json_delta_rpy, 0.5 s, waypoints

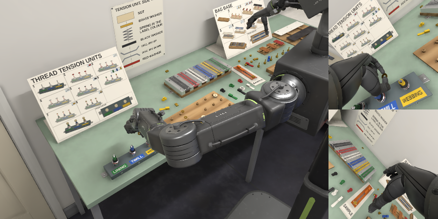R 442 -358 291, 0 0 -100, 100 0 0, 81, tips 13 -10 103, 18 89 104, 3 90 105, -11 90 102, -24 88 86. L 514 368 92, -1 -12 -99, -100 10 0, 4, tips 14 -26 90, 15 -49 92, 5 -37 55, -8 -34 50, -18 -34 45. Base. Camera -157 873 933, 54 -53 -65, -72 -69 -4

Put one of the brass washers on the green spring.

{"right": {"position": {"x": 0.0, "y": 0.2, "z": 0.1}}, "left": {"position": {"x": 4.7, "y": 126.6, "z": -2.6}, "rotation": {"roll": -0.9, "pitch": -0.1, "yaw": 2.7}, "grip": 0.00, "thumb": {"thumb_x": 0.3, "thumb_y": -4.9, "thumb_z": -1.9}, "index": {"index_x": 0.8, "index_y": 4.6, "index_z": -2.2}, "middle": {"middle_x": 0.0, "middle_y": 0.0, "middle_z": 0.5}, "ring": {"ring_x": -0.1, "ring_y": -0.1, "ring_z": -0.3}, "little": {"little_x": 0.3, "little_y": 0.0, "little_z": 0.0}}, "base": {"forward": 0.1, "left": 0.0, "turn_left": 0.0}}
